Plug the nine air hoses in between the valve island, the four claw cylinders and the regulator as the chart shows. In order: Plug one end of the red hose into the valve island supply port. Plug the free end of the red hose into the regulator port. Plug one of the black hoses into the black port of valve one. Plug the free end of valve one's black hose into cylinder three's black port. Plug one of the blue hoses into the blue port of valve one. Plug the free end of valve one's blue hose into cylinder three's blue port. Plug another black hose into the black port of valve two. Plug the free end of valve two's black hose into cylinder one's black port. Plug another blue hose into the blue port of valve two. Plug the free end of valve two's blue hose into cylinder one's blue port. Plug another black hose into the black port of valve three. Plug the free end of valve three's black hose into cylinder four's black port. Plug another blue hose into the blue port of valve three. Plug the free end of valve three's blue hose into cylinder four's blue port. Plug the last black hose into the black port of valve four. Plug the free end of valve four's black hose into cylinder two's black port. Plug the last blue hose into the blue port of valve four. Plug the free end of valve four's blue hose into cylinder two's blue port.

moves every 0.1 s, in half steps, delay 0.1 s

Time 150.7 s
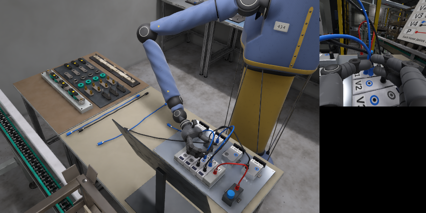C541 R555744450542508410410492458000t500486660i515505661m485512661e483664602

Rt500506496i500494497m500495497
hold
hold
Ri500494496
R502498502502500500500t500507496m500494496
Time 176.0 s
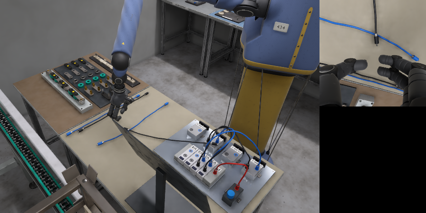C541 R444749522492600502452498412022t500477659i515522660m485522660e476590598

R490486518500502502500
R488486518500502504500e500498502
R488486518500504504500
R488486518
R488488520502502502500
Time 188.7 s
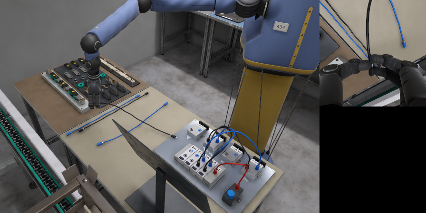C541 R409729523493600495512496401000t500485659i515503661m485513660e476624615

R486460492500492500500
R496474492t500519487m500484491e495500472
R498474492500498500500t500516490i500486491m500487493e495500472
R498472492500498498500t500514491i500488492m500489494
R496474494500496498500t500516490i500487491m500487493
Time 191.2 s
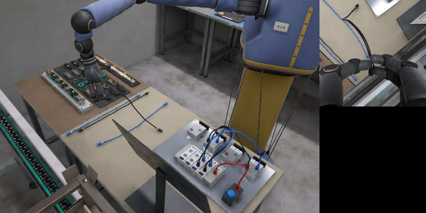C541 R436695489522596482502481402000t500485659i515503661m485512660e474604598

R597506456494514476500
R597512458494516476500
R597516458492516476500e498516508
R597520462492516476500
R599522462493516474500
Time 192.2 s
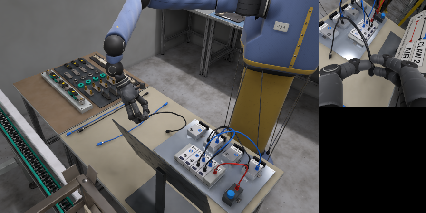C541 R489707465553576463466479408000t500485659i515503661m485512660e474614603

R595540470491514470500
R595546474491516470500
R593548476491516468500
R590552478491514466500
R586556480491514466500e502540482
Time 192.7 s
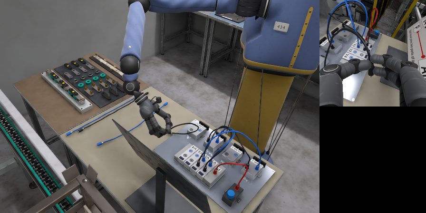C541 R512718457565560453451485414000t500485659i515503661m485512660e474621602

R582558482491512466500
R578560484491512466500
R568562487493512466500
R558560491491510466500
R548558495491508466500
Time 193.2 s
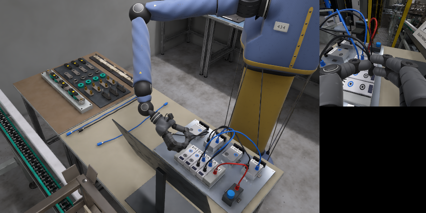C541 R535735450575532442439499421000t500485659i515503661m485512660e476639593

R536552497493508470500
R524540500494506478500
R514520502496504488500
Rt500520486m500484491
Rt500517489i500486491m500487493
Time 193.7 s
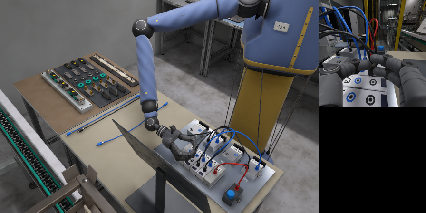C541 R542745450577514438437508423000t500485659i515503661m485512660e479652589

Rt500514492i500489493m500490495
Rt500510493i500491494m500492496
R502498502498500500500
R498500502492500502500i500491494
R496502504488500502500
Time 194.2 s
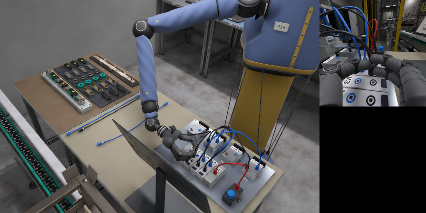C541 R542745450577514438437508423000t500485659i515504661m485512660e479652589

R496502504486498502500e506518488
R496502502488498502500
R498504500
R500508500
R502510500
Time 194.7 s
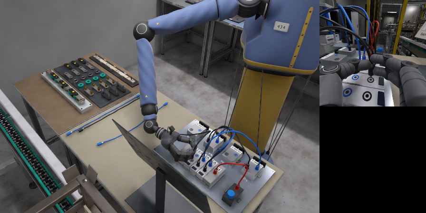C541 R540747450578509438438499422001t500485659i515504661m485512660e481655587

R504512502
R504512502
R502514502t500511494
R502518502t500513492i500489492m500491495
R500522502t500516490i500487491m500489494
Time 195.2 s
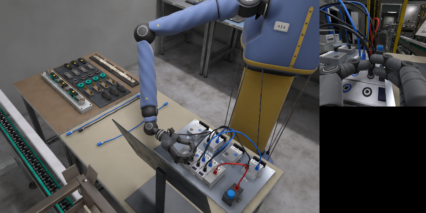C541 R540750450578508438438499422001t500484659i515504661m485511659e481658586

R500526504t500518489i500486490m500487493
R500522504t500519487i500484489m500486492
R500524504t500521486i500483488m500484491
hold
hold
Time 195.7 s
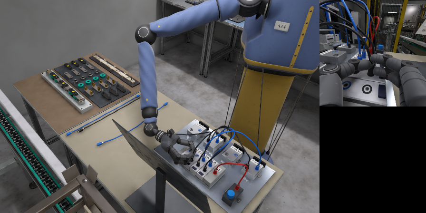C541 R540751450578508438438499422000t500485659i515503661m485511659e482659585

hold
hold
R502508502
R502496502
R502492502
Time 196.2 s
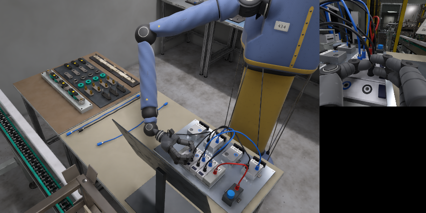C541 R540751450578509438438500422000t500485659i515503661m485511659e482658586

hold
R504494502
hold
hold
Rt500515490i500491492m500490494
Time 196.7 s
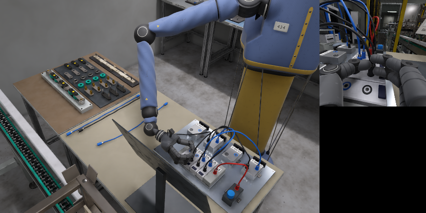C541 R540751450578509438438499422000t500485659i515503661m485511660e481658587

Rt500502497i500506497m500502498
Rt500493500i500517499m500509500
Rt500491501i500517499m500511501
Rt500491501i500514500
Rt500496500i500506501m500504501
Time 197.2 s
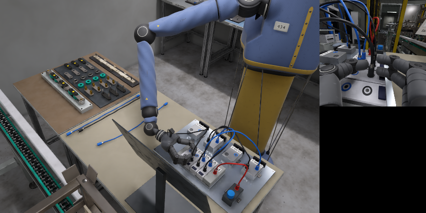C541 R540750450578509438438499422019t500478659i515519660m485520660e481658587

Rt500500499i500501500
Ri500499500
hold
R498496504i500499500m500499500
R480494518e498496506
R463492533500500502500e494484518
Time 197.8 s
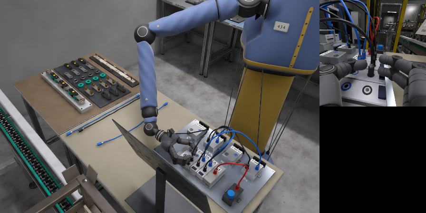C541 R540750451578509438438499422023t500477658i515522660m485522660e481657588

R461490537508500510500
R469486533516498520500
R477482534519496526500
R481480536521496528500e485434538
R483482540523496528500e489442538
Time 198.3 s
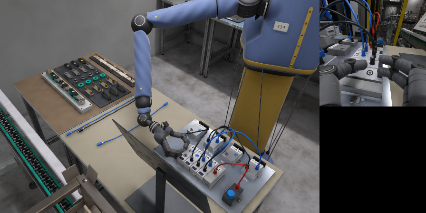C541 R531749459576524440438499421022t500477658i515522660m485521660e477644594

R483482542525494531500
R483482542525494531500
R483482544523492530500
R485484546523492530500
R483486546523494530500
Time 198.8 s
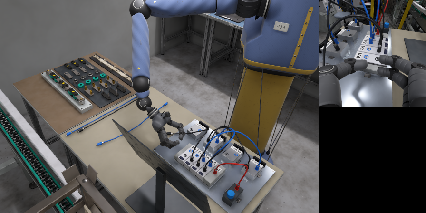C541 R525745471567555451441500419022t500477658i515522660m485521660e475629605

R483488548523494530500
R483490550523492532500
R483492550523492532500
R483494550521494532500
R481498552521494532500
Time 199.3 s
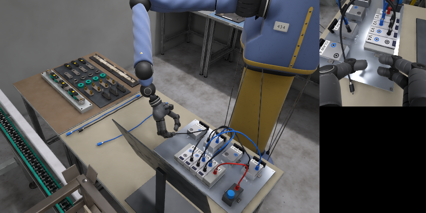C541 R518744486547582469445500416022t500477658i515522660m485521660e475622612

R481502554521494530500
R483506554521494530500
R483510554521494532500
R483516556521494534500
R483520556519494532500
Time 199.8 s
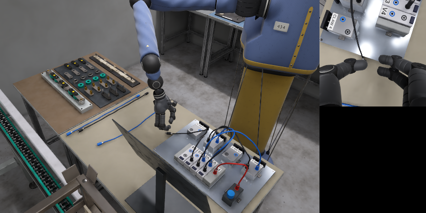C541 R512746500525596485449500414022t500477658i515522660m485521660e475621611

R485522548515494526500e499502474
R489522536512496520500e499502474
R496514518508498512500
hold
R502498502
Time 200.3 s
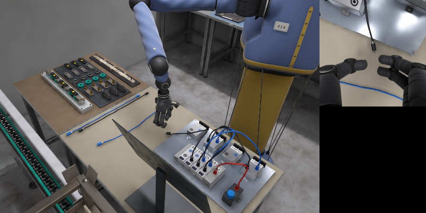C541 R508752511505600498452501412022t500477658i515522660m485521660e475621607

hold
R504498500500500502500
R516512494500498504500
R530530489502496506500
R542544483504494510500
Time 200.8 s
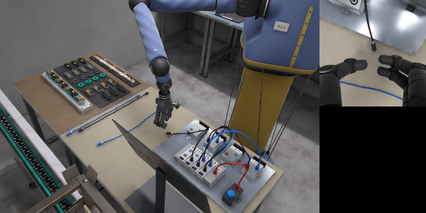C541 R509754511504600498453500412022t500477658i515522660m485521660e475622605

R546550479504494512500
R538550485502494510500
R524546492500496506500
R512538498e502512476
R504526500
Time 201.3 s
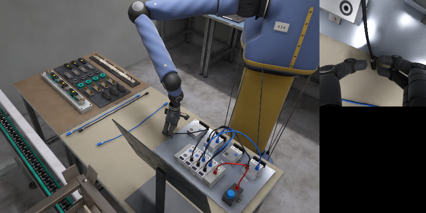C541 R518769506496600501457499410022t500477658i515522660m485521660e475629586

R502512502500500500500
hold
Ri500502505
Ri500503505
Rt500504500i500501505m500496500
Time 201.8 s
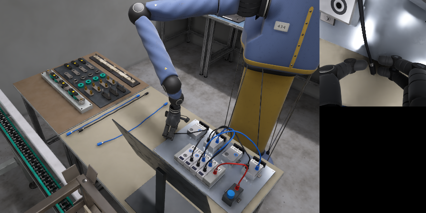C541 R518770506496600500457498410021t500477658i515520656m485521660e475629586

Rt500505500i500499504m500495500
Rm500495500
Rt500504500i500499503m500495500
Rt500503500m500495500
Rt500503500m500495500
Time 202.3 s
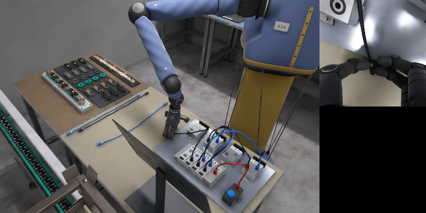C541 R518770505496600500457498410011t500483659i515518657m485515660e475629586

Rt500501499i500501503m500498499
Rt500509494i500495500m500493495
Rt500516489i500489497m500487492
Rt500517488i500488496m500485491
Rt500518489i500491499m500482491
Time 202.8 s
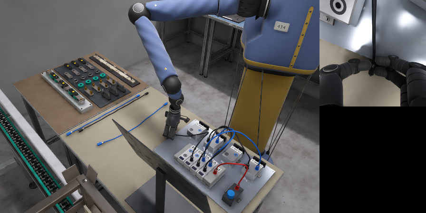C541 R518771506496600500457498410004t500486657i515511654m485514659e475630586

Rt500518488i500493499
hold
Rt500519487i500493498m500480490
hold
R504500504
R504480504500498498500
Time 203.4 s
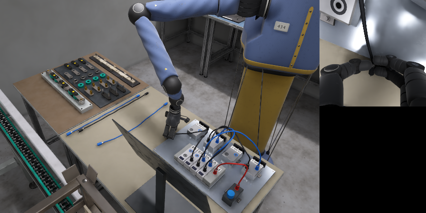C541 R518771506495600501457499410002t500487659i515509655m485514660e475630585

R504458502500498492500t500519486i500492497m500479490
R508452496496500480500
R512462490493500470500t500518487i500493497m500480490
R514470488491500464500t500521485i500492496m500478489
R518472486489502464500
